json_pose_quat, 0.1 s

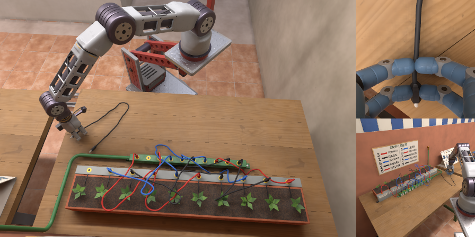R 171 -721 15, 0 -2 -100, 100 2 0, 0, tips 18 -8 130, 18 7 130, -18 11 129, -18 -11 129. Base. Camera 810 -717 939, -33 36 -87, 72 69 1
{"arm": {"position": [0.171, -0.721, 0.015], "rotation": [0.005, 0.700, 0.714, -0.006], "gripper": 0.000, "thumb": [0.018, -0.008, 0.130], "index": [0.018, 0.007, 0.130], "middle": [-0.018, 0.011, 0.129], "ring": [-0.018, -0.011, 0.129]}, "base": [0.000, 0.000, 0.000]}

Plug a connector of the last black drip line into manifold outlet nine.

{"arm": {"position": [0.171, -0.721, 0.028], "rotation": [0.004, 0.700, 0.714, -0.005], "thumb": [0.018, 0.009, 0.117], "index": [0.018, -0.020, 0.108], "middle": [-0.018, -0.015, 0.110], "ring": [-0.018, 0.015, 0.110]}}
